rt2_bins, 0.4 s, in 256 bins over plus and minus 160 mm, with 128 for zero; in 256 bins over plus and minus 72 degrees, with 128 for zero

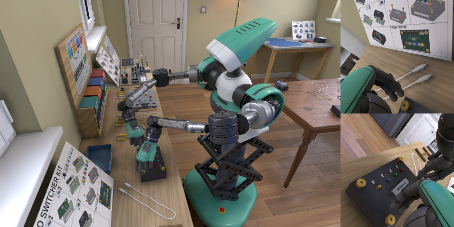R 553 -53 82, 0 0 -100, -18 98 1, 24, tips 15 27 124, 23 66 126, 6 66 125, -10 40 66, -21 39 60. L 577 109 83, 1 -1 -100, -70 -72 0, 24, tips 15 -28 124, 23 -66 126, 6 -66 125, -10 -40 66, -21 -39 59. Base. Camera 713 768 805, -31 -78 -54, -93 37 1

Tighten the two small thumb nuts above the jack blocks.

0 129 128 128 129 128 176 190 128 128 128 128 128 128 128 128 128 128 128 128 128 128 128 129 127 128 128 128 176 192 128 128 128 128 128 128 128 128 128 128 128 128 128 128 128 128 128 128
